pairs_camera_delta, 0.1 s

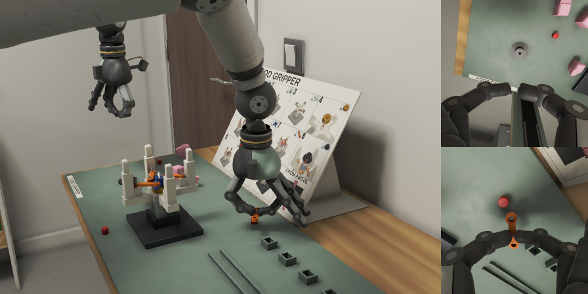R 73 134 949, 4 94 33, 97 4 -23, 2, tips 0 -13 129, 23 93 137, 0 8 131, -23 92 138. L -250 -75 1187, 3 95 32, 65 22 -72, 8, tips 0 13 129, 23 -103 129, 0 -12 131, -23 -103 129. Base. Camera 479, -4 -95 -32

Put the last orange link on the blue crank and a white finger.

R: position x=-35 y=-37 z=-12 rotation rx=-0.2 ry=-3.3 rz=-1.1 grip=-2 thumb thumb_x=+0 thumb_y=+6 thumb_z=-3 index index_x=+0 index_y=-4 index_z=+3 middle middle_x=+0 middle_y=-7 middle_z=-4 ring ring_x=+0 ring_y=-2 ring_z=+1 | L: position x=+0 y=+0 z=+0 grip=-1 thumb thumb_x=+0 thumb_y=+0 thumb_z=+0 index index_x=+0 index_y=+0 index_z=+0 middle middle_x=+0 middle_y=+0 middle_z=+0 ring ring_x=+0 ring_y=+0 ring_z=+0 | base forward=+0 left=+0 turn_left=+0.0
